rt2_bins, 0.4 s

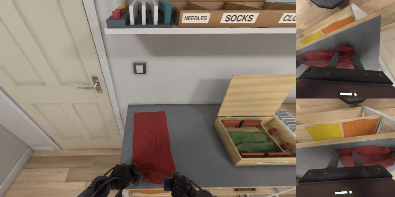R 327 -124 817, 41 -1 -91, 1 100 0, 42. L 361 63 817, 36 -20 -91, 47 88 0, 42. Base. Head 0 42. Camera 136 0 1548, 74 0 -67, 0 -100 0

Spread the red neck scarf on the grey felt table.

0 128 128 138 129 128 128 165 128 128 138 128 126 133 165 128 128 128 128 128
